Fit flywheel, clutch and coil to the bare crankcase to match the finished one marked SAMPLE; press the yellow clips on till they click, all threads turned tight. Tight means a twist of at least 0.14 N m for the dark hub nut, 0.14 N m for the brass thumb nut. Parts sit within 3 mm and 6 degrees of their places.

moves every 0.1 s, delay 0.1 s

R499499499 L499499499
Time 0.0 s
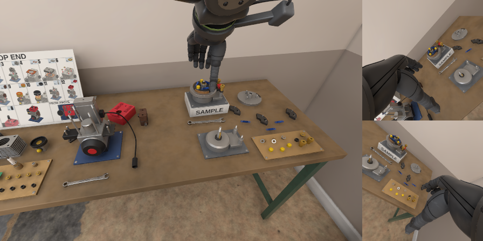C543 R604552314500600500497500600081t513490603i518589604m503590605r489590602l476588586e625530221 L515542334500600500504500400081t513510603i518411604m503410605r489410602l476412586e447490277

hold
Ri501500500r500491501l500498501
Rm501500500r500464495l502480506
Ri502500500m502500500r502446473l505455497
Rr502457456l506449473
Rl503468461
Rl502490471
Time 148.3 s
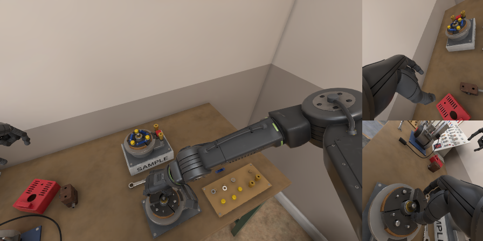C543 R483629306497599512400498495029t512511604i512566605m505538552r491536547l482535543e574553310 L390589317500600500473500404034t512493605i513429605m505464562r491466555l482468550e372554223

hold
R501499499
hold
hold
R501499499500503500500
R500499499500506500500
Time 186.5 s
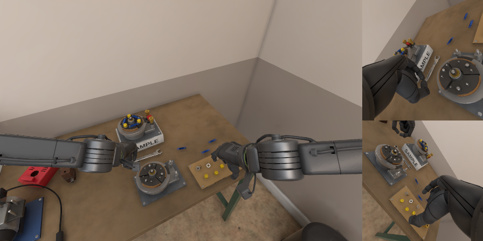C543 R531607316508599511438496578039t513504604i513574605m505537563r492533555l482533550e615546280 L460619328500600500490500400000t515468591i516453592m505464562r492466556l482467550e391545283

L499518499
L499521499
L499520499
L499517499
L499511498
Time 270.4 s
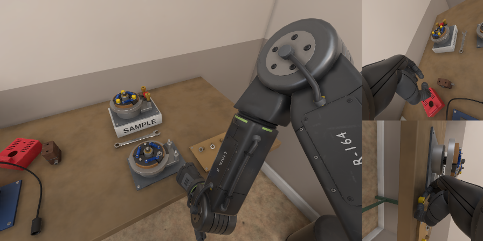C543 R511620316537571560416500554004t515527589i515549590m506537560r492534553l482533548e544525307 L390559317500600500473500404004t515473591i515449591m506464563r492466555l482467550e372550231

Rr500500498
Rm500500497r500500498l500500498
hold
Rm500500498r500500498l500500498
Rm500500498r500500498
hold
R501499499
R500497497m500501499r500501499l500501499e496496498
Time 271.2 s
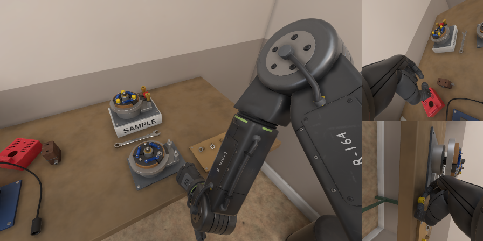C543 R511620316537571560416500554004t515527590i515549591m506537554r492533549l482533544e544525307 L390559317500600500473500404004t515473591i515449591m506464563r492466555l482467550e372550231

R498494494e491492496
R496491491e486488493
R494489490e486486492
R496491492r499501499l500501500e489490493
hold
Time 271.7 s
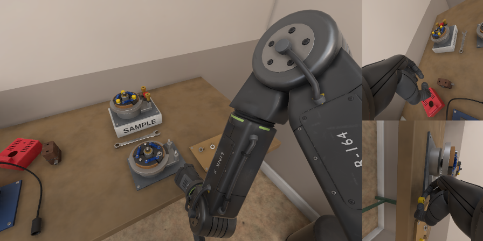C543 R509617314537571560415499553004t515527590i515549591m506538553r492534548l482534543e540522305 L390559317500600500473500404004t515473591i515449591m506464563r492466555l482467550e372550231

hold
hold
hold
hold
R501492506495504503500e522494500
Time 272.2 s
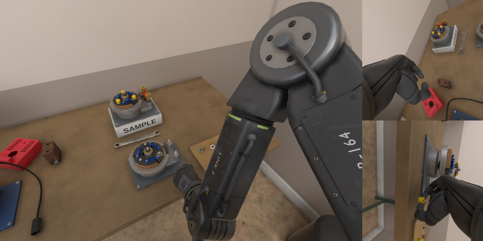C543 R509616313537571560416500554004t515527590i515549591m506538553r491535547l482535543e539520304 L390559317500600500473500404004t515473591i515449591m506464563r492466555l482467550e372550231

R501485513490507506500e548489501
R502475522484511511500e572487497
R503470529481514516500e580489492
R502473538478517521500e584504492
R503481547476519524500e579523494
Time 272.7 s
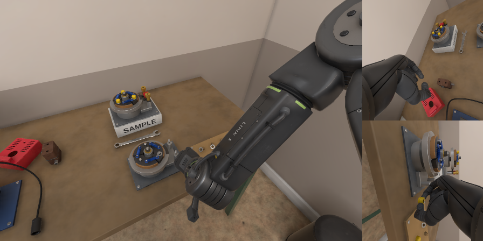C543 R509608322533587536426500567004t515527590i515549591m506538553r491535547l482535543e565516303 L390559317501600500473500404004t515473591i515449591m506464563r492466555l482467550e371550231

R504494553476520527500
R506505557477520529500
R507513557479520531500
R507517557481521532500
R507518556483521533500e515537504
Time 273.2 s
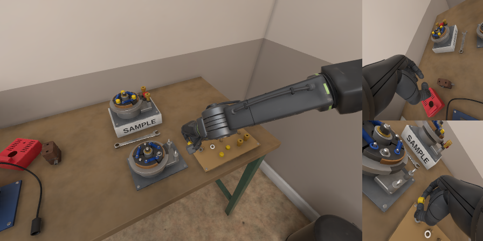C543 R509609341503600501445501584004t515527590i515549591m506538553r491535547l482535543e583527302 L390559317501600500473500404004t515473591i515449591m506464563r492466555l482467550e371550230

R507518554485521533500e512541504
R507517549488519531500e511544503
R507516543491517528500
R506514535493514523500
R504512527495511518500
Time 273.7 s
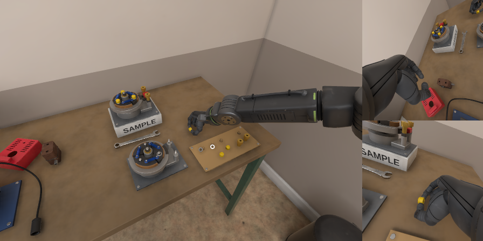C543 R510616363455588486472501596004t515527590i515549591m506538553r491535547l482535543e589546303 L390559317500600500473500404004t515473591i515449591m506464563r492466555l482467550e371550230

R502508516498507511500
R501504507499504506500
hold
hold
hold
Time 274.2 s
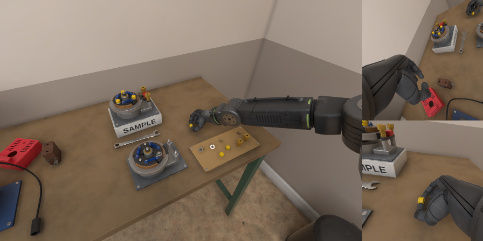C543 R510618368445583488478500598004t515527590i515549591m506538553r491535547l482535543e589551304 L390559317500600500473500404004t515473591i515449591m506464563r492466555l482467550e371550230

hold
R500500499
hold
R500500499
R501501499
R501503498
R501505498
R501506498
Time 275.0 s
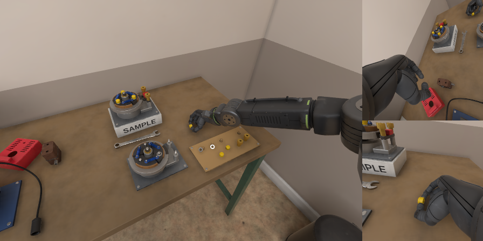C543 R510618368446583487478500598004t515527590i515549591m506538553r491535547l482535543e589551304 L390559317500600500473500404004t515473591i515449591m506464563r492466555l482467550e371550230

R500507499
R500506499
R501504499
R501502499
R501501499
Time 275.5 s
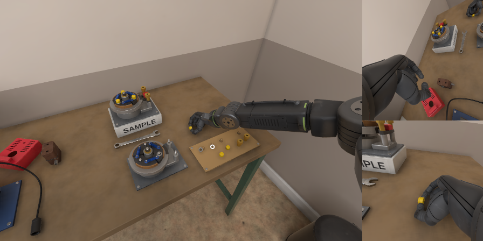C543 R510621368446583487478500598004t515527590i515549591m506538553r491535547l482535543e588553304 L390559317501600500473500404004t515473591i515449591m506464563r492466555l482467550e371550230

hold
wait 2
Rt501504498i501495498r500501499
Rt500502499i500498499r500501500
Rt500499500i500501500r500499500
Rt500499500i500502500r500499500
